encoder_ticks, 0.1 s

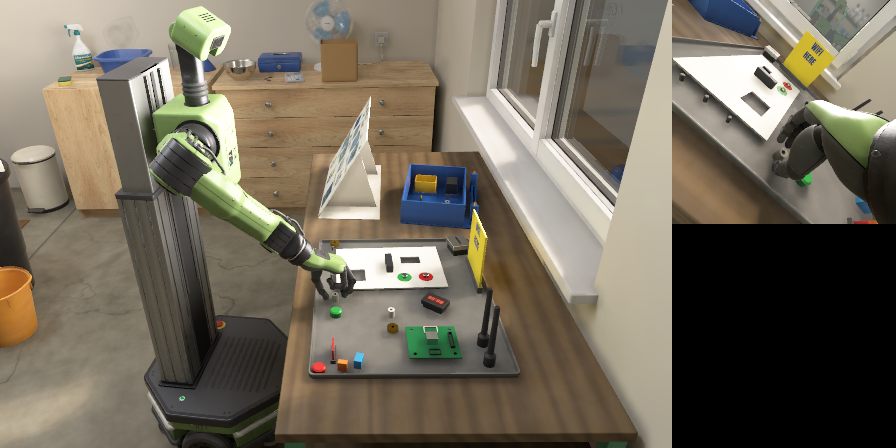R joints -42 119 128 -28 104, 455 -297 27, 14 -3 -99, 95 29 12, 28, tips 15 25 124, 24 69 125, 7 69 125, -10 40 66. Torso joints 558. Base. Camera 629 -1351 825, -14 86 -49, 99 14 -2
1574,3398,3501,1734,3234,28,15,25,124,24,69,125,7,69,125,-10,40,66,558,0,0,2048

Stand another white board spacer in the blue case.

1575,3392,3484,1775,3219,29,15,25,124,24,69,125,7,69,125,-10,40,65,558,0,0,2048
